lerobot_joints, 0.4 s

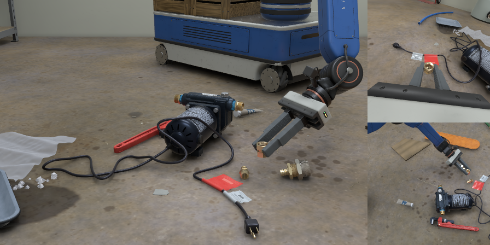R joints 42 81 71 -98 48 146, 837 -856 79, -20 -81 -55, -97 23 1, 30. Camera 1507 -1666 511, -72 61 -33, 65 76 -1
{"j1.pos": 42.2, "j2.pos": 81.0, "j3.pos": 71.3, "j4.pos": -97.6, "j5.pos": 47.8, "j6.pos": 145.9, "grip.pos": 23}

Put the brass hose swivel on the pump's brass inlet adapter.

{"j1.pos": 43.0, "j2.pos": 75.1, "j3.pos": 78.5, "j4.pos": -98.6, "j5.pos": 47.4, "j6.pos": 142.2, "grip.pos": 0}
